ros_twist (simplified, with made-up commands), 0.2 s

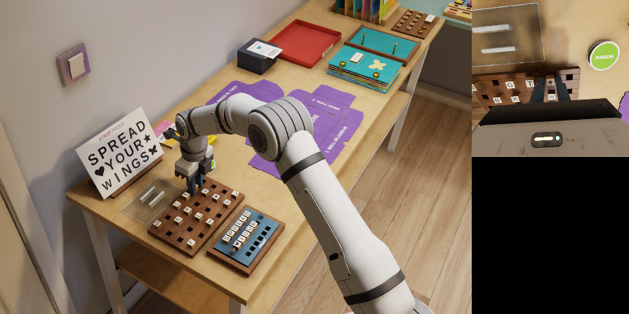R 668 -255 33, 0 0 -100, 0 -100 0, 22. Base. Camera 99 466 993, 38 -63 -68, -84 -54 2

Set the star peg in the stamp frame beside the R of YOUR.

twist: {linear: {x: 0.000, y: 0.000, z: 0.000}, angular: {x: 0.00, y: 0.00, z: 0.00}}
gripper: {position: 0.000}
cmd_vel: {linear: {x: 0.000, y: 0.000}, angular: {z: 0.00}}
